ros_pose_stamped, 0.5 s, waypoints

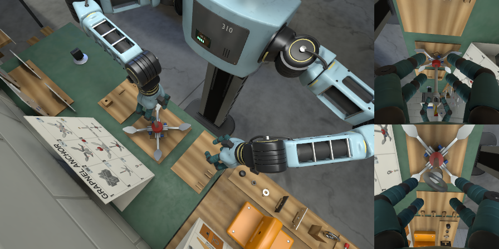R 385 -40 244, 0 0 -100, -100 -3 0, 53, tips 19 -34 130, 19 34 130, -19 29 131, -19 -29 131. L 369 218 238, 3 -46 -89, 100 7 0, 30, tips 18 23 131, 19 -23 131, -19 -24 131, -19 23 131. Base. Camera 561 230 843, -31 -22 -92, -63 77 3
right_pose: {position: {x: 0.3851, y: -0.0401, z: 0.2442}, orientation: {x: 0.717, y: -0.697, z: 0.001, w: 0.000}}
right_gripper: {position: 0.0526}
right_thumb: {thumb_x: 0.0191, thumb_y: -0.0345, thumb_z: 0.1300}
right_index: {index_x: 0.0186, index_y: 0.0343, index_z: 0.1303}
right_middle: {middle_x: -0.0186, middle_y: 0.0291, middle_z: 0.1312}
right_ring: {ring_x: -0.0186, ring_y: -0.0293, ring_z: 0.1311}
left_pose: {position: {x: 0.3688, y: 0.2181, z: 0.2380}, orientation: {x: 0.664, y: 0.709, z: -0.163, w: 0.175}}
left_gripper: {position: 0.0297}
left_thumb: {thumb_x: 0.0183, thumb_y: 0.0227, thumb_z: 0.1313}
left_index: {index_x: 0.0186, index_y: -0.0232, index_z: 0.1307}
left_middle: {middle_x: -0.0186, middle_y: -0.0237, middle_z: 0.1309}
left_ring: {ring_x: -0.0186, ring_y: 0.0232, ring_z: 0.1312}
base: {forward: 0.0000, left: 0.0000, turn_left: 0.000}

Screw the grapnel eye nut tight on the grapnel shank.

right_pose: {position: {x: 0.3835, y: -0.0566, z: 0.2979}, orientation: {x: 0.717, y: -0.697, z: 0.001, w: 0.000}}
right_gripper: {position: 0.0443}
right_thumb: {thumb_x: 0.0182, thumb_y: -0.0306, thumb_z: 0.1311}
right_index: {index_x: 0.0186, index_y: 0.0303, index_z: 0.1313}
right_middle: {middle_x: -0.0186, middle_y: 0.0299, middle_z: 0.1311}
right_ring: {ring_x: -0.0186, ring_y: -0.0300, ring_z: 0.1310}
left_pose: {position: {x: 0.3688, y: 0.2182, z: 0.2380}, orientation: {x: 0.664, y: 0.709, z: -0.162, w: 0.175}}
left_middle: {middle_x: -0.0186, middle_y: -0.0236, middle_z: 0.1310}
left_ring: {ring_x: -0.0186, ring_y: 0.0233, ring_z: 0.1312}
